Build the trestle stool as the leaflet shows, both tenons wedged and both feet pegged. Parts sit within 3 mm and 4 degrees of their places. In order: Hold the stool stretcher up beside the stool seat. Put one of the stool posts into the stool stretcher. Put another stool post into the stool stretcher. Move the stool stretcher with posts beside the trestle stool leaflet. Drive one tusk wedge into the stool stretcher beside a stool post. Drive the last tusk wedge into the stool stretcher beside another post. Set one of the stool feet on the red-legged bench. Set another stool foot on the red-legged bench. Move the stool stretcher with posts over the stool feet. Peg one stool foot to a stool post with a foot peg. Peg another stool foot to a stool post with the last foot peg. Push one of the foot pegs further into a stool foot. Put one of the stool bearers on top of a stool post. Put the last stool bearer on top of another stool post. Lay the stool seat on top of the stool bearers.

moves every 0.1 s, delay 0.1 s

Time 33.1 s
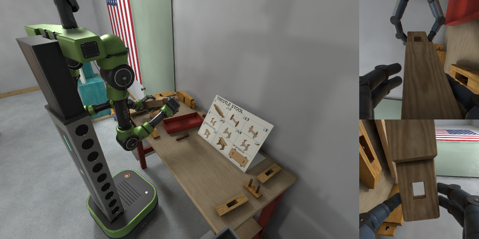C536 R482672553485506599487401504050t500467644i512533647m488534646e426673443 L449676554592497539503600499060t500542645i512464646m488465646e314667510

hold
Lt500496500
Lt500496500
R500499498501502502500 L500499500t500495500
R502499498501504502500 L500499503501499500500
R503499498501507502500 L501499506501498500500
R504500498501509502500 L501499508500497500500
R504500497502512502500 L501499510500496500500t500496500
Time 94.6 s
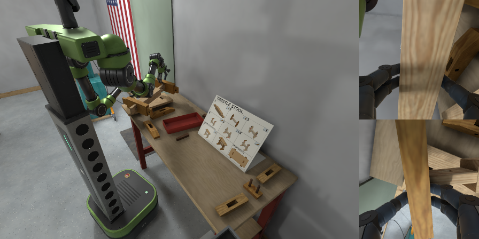C536 R462662622499600507447505415028t500478644i512522646m488522647e442635522 L435676577587507451495600507050t500535645i512469646m488468646e350672527

R484501473
R482501469497500501500
R482501468
R483501469497501501500
R485501472
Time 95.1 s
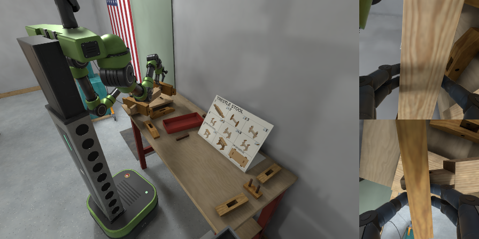C536 R457662614497600504447502415028t500478644i512522646m488522647e439641517 L435676577587507451496600507050t500535645i512469646m488468646e350672527

R486501475
R489500479499500500500
R491500482
R494499487
Li500519494
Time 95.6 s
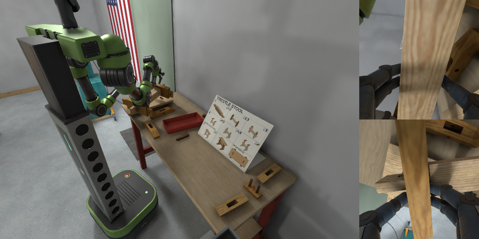C536 R451663605497600503447501415027t500477645i512521646m488521646e436647512 L435676577587507451495600506050t500536645i512470646m488468646e350672526

hold
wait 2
R499499497
R499498497
R499498497500500501500
hold
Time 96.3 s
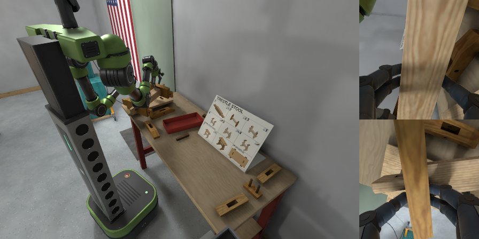C536 R451663604497600503447501415028t500476645i512521646m488521647e436648511 L435676576587507450495600506050t500536645i512470645m488469646e350672526

hold
hold
R499500497t500521493i500484494m500483494
Rt500507498i500494498m500494498
Rt500499500i500501500m500501500
Rt500498500i500502500m500502500
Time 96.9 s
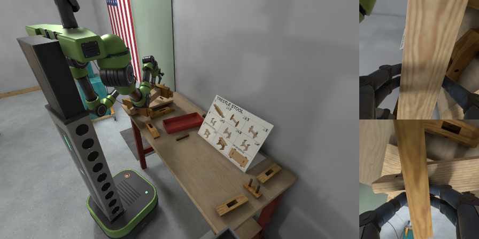C536 R451663604497600504447502415029t500475645i512521646m488521647e436648510 L435676577587507451495600506050t500536645i512470645m488469646e350672526

Rt500498500i500504500m500504500
Rt500499499i500505500m500505500
Rt500496500i500508500m500508500
Rt500496500m500507500
Rt500496500i500505500
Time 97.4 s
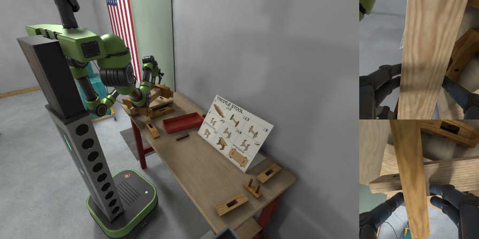C536 R451663604497600503447501415040t500469645i512526646m488526647e436648511 L435676577587507451495600506050t500536645i512470645m488469646e350672527

Rt500497500
Rt500501500 Li500518495m500520494
hold
Rt500503500
hold
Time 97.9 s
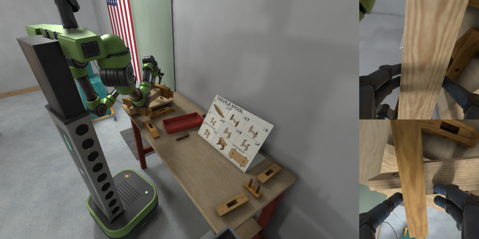C536 R450663604497600503447501415047t500466645i512530646m488531647e436648511 L435676577587507451495600506050t500536645i512470645m488469646e350672527

hold
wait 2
R500500498
hold
hold
R501488498t500491500i500509500m500509500
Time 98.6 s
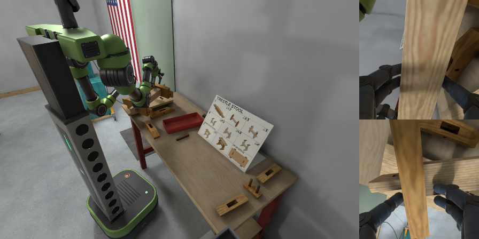C536 R451663604497600503447501415046t500468645i512531646m488531647e436648510 L435676577587507451495600506050t500536645i512470645m488469646e350672527

R503475498t500480500i500518500m500517500
R511458496500501500500t500473500i500525500m500524500
R522448491500502500500t500474500i500528500m500526500
R537444485499505501500t500480500i500523500m500521500
R549446479499508502500m500515500
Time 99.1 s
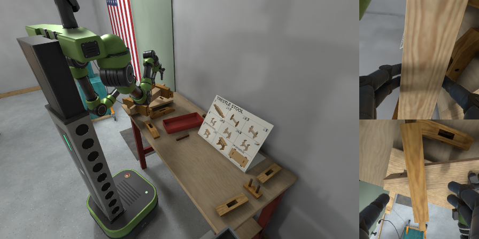C536 R456649602497600503445501416108t500437646i512562647m488560647e439643515 L435676577587507451495600506050t500536645i512470645m488469646e350672527

R559452474499514503500m500508499
R566461470499520504500
R571475466499529504500
R573490464499536505500
R572507463499541505500
